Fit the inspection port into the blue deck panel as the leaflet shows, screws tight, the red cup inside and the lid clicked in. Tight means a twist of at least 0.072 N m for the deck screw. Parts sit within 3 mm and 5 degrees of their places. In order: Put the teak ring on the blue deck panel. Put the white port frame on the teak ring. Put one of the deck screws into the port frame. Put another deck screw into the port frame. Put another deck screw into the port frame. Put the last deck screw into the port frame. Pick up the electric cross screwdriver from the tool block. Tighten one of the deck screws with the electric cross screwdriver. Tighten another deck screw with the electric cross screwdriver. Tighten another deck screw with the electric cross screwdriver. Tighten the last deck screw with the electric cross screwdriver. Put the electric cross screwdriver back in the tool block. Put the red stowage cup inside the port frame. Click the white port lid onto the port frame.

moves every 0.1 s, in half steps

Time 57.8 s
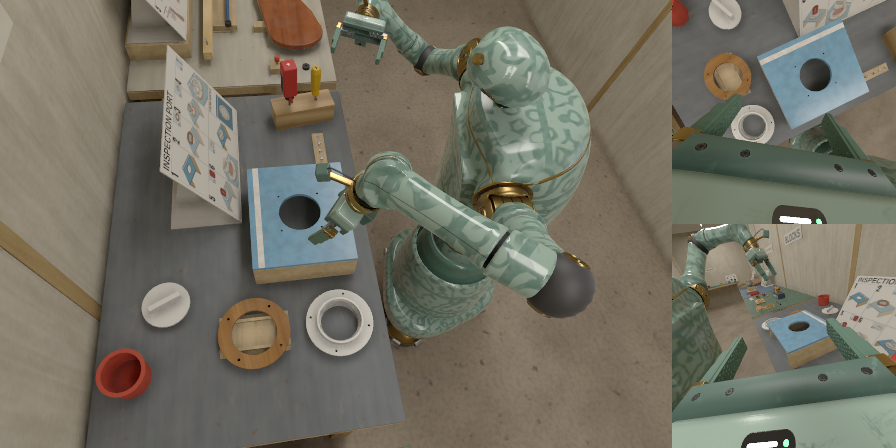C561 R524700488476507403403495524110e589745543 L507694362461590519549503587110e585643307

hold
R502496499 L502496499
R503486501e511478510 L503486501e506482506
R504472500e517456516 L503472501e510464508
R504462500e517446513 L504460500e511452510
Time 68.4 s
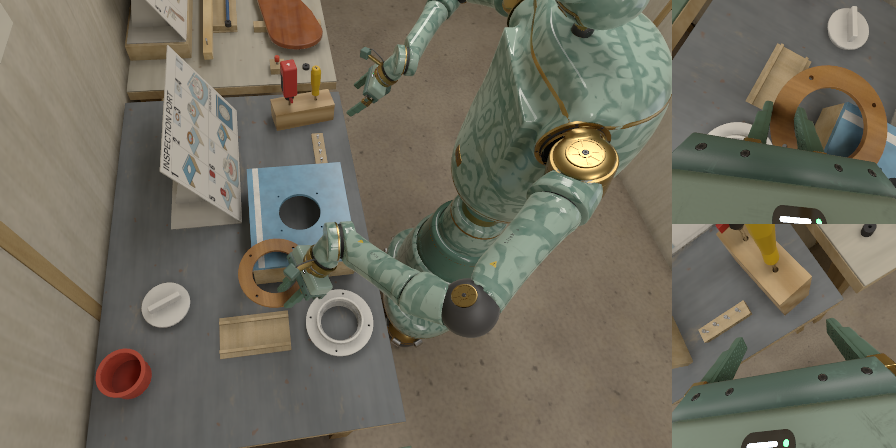C561 R528750500444582512520500598110e599685550 L483740340447582476460500591031e561667306

L537486599500508500500
L537486599502508499500
L536484598502508499500
L537486597500506500500
L536486595500506500500
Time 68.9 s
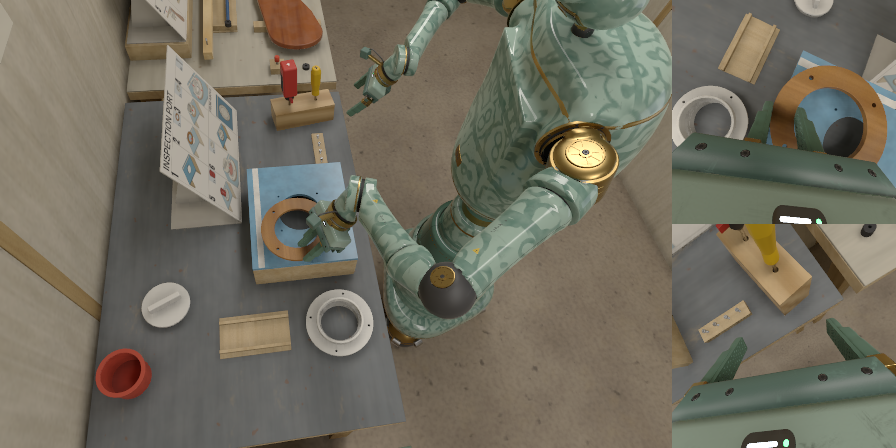C561 R528750500444582512520500598110e599685550 L494737367446582480466500594031e554669314

L532486584500506500500
L523488565501506502500
L514494538
L507498515
hold
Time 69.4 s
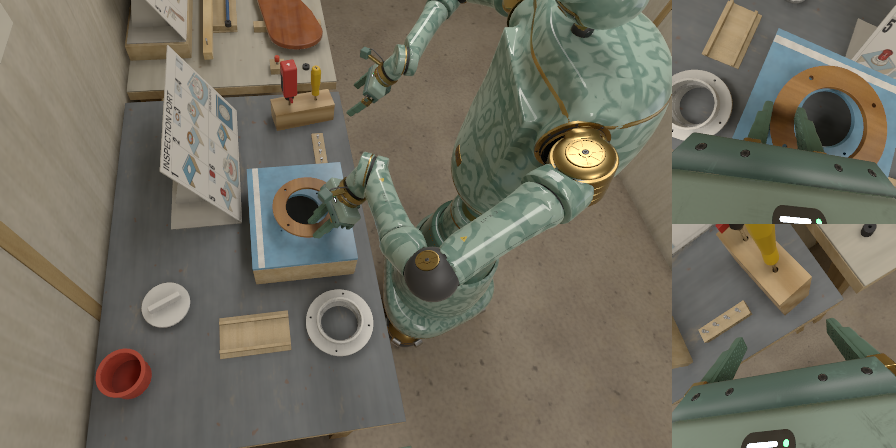C561 R528750500444582512520500598110e599685550 L499735379445582482469500595030e549671322

hold
L492512507
L484528512500498500500
L480534514
L483532515502498499500e489510525
L491528508
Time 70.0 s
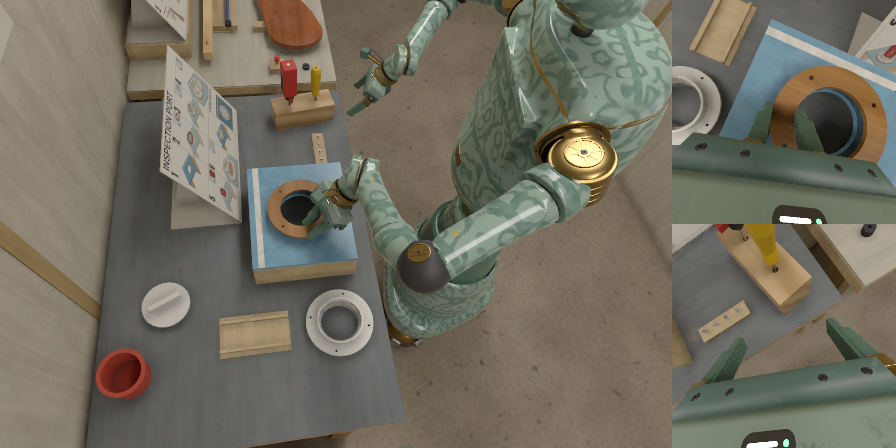C561 R528750500444582512520500598110e599685550 L495742382446582481467500594030e547674328

L497520502
L500510500501500502500
L500502500
hold
L501498502
hold
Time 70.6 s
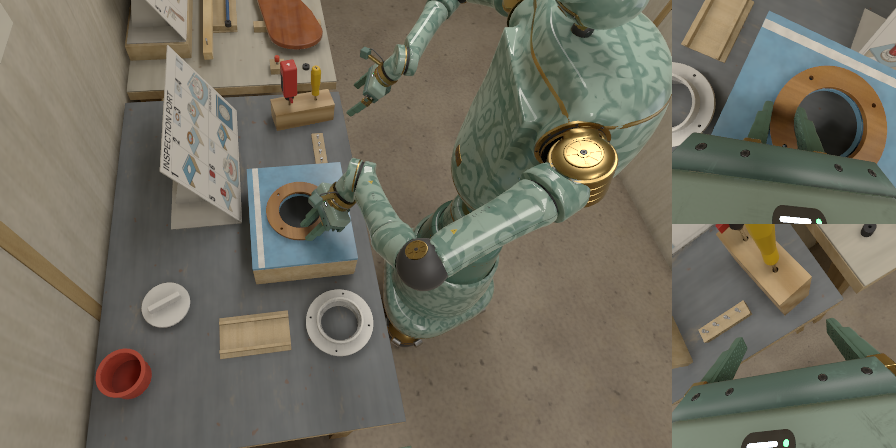C561 R528750500444582512520500598110e599685550 L494745382446582481467500594030e547675329

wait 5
L500500500
L500502500
L502504499
hold
L500502500500500500519
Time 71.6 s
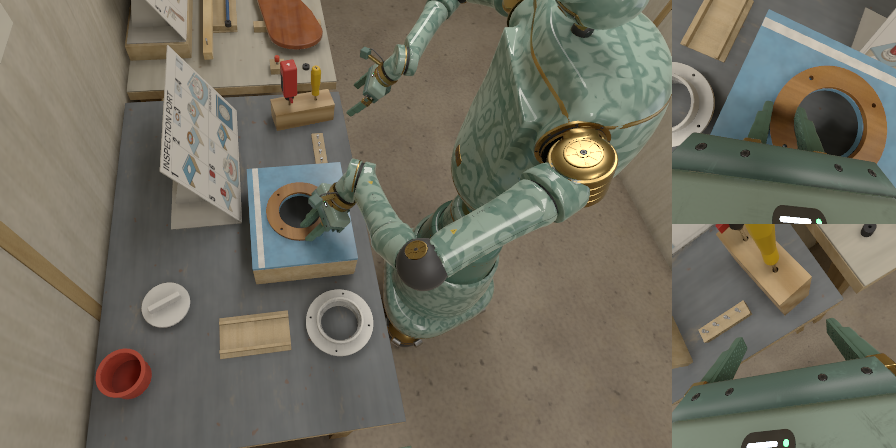C561 R528750500444582512520500598110e599685550 L494746382446582481467500594030e547676329

hold
hold
L502498499
L502494499
L502472499
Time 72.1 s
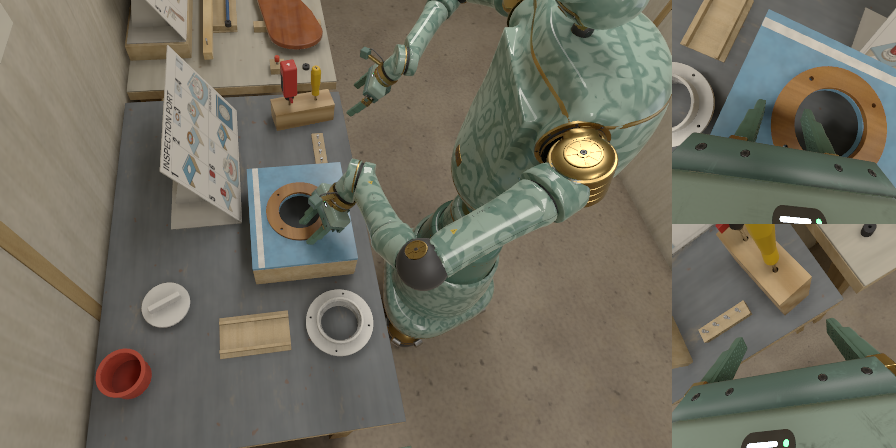C561 R528750500444582512520500598110e599685550 L494746382446582481467500594049e547676329

L503450493
L517450466500498500500
L534466437
L545488419500498500500
L549506412500496500500
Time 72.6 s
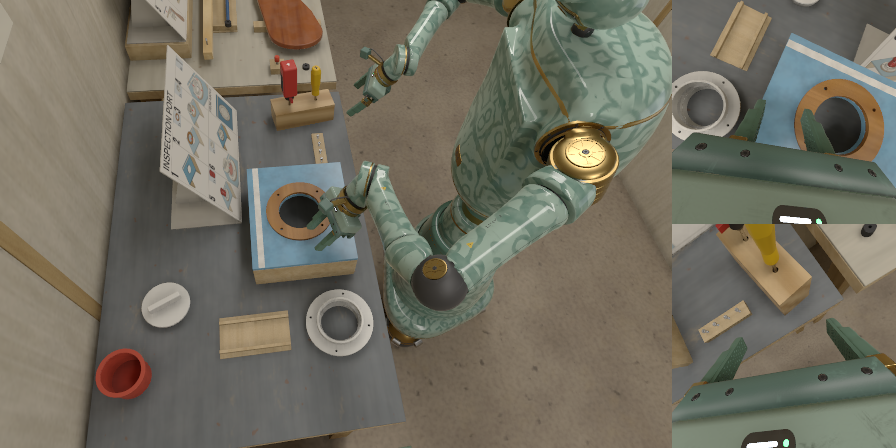C561 R528750500444582512520500598110e599685550 L500736371446582481466499594049e553669316

L550520413
L549524414499498498480
L549528414499496498500
L549530414
L549530414500498500500
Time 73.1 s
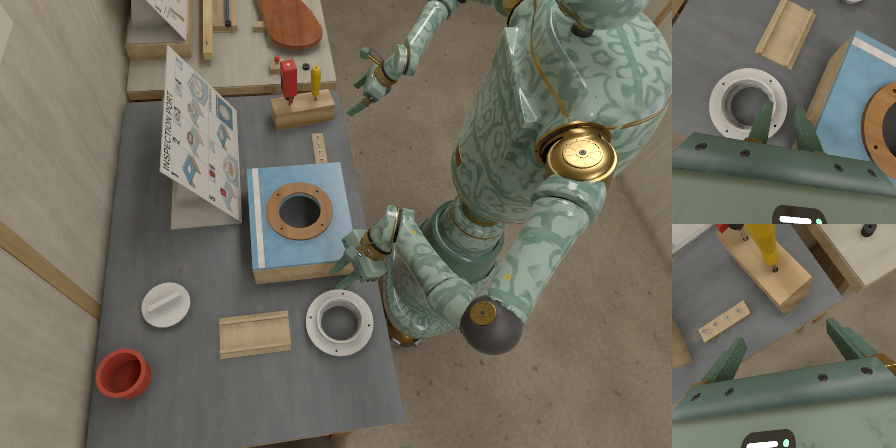C561 R528750500444582512520500598110e599685550 L513743347447582479463499593029e571668299

L550528416500498500500
L548528417500496500500
L545528419
L539524432
L529516452
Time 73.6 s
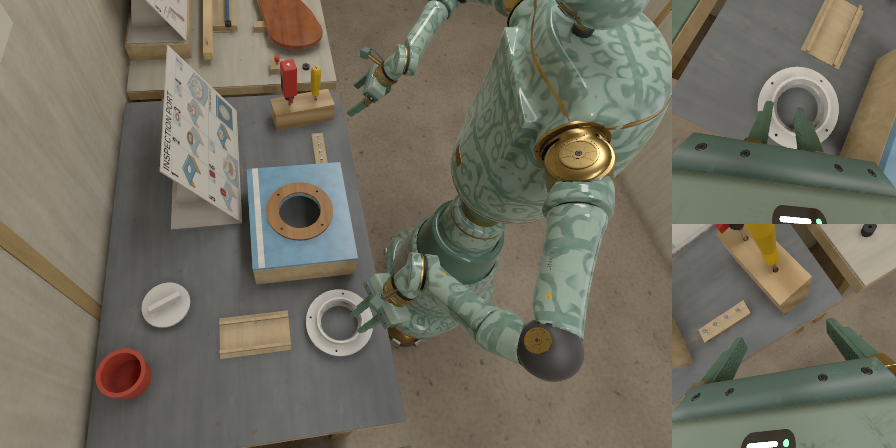C561 R528750500444582512520500598110e599685550 L525751325447582478462499592029e589663289

L515508475499498498500
L505502492
hold
hold
L486516497
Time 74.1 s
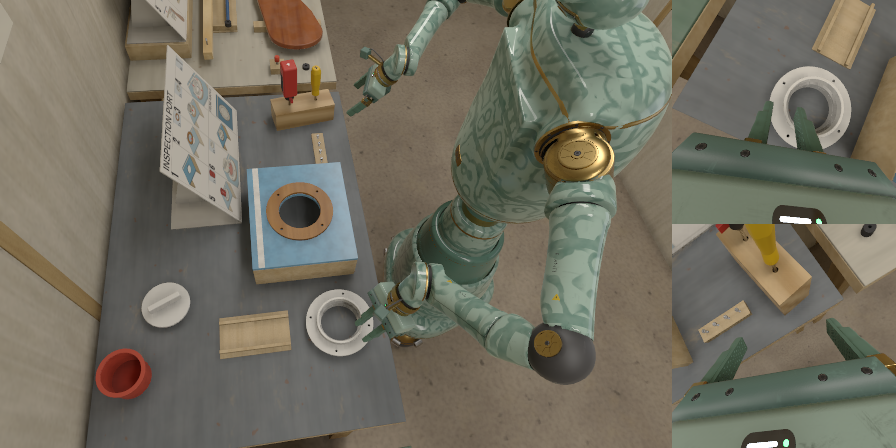C561 R528750500444582512520500598110e599685550 L527752321448582478461500592029e591662288

L471532494
L468544494e461518517
L474548495499500503500e464520517
L485542498e476524514
L497534499500500500500
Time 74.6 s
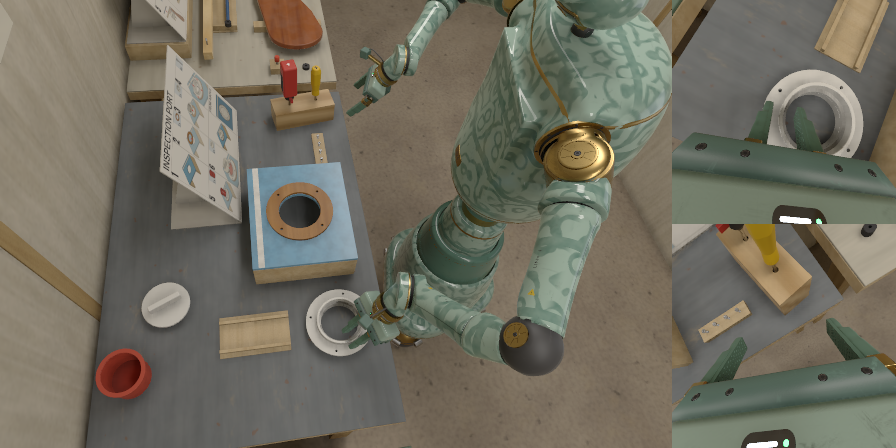C561 R528751500444582512520500598110e599685550 L520763320447582477461500592029e583668293

L502518499
hold
L501500502
hold
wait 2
L500498500500500500470
